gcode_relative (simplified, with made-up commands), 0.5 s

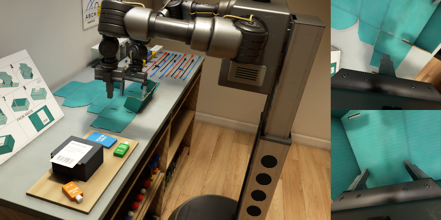R 539 -70 16, 0 21 -98, 100 0 0, 100. L 559 129 101, 0 -3 -100, -98 -19 1, 0. Base. Camera 49 1160 663, 22 -85 -47, -95 -29 8

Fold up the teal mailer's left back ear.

T2 G91 G1 X71.0 Y27.6 Z-59.1 A0.2 B-0.1 C4.0 S0.0
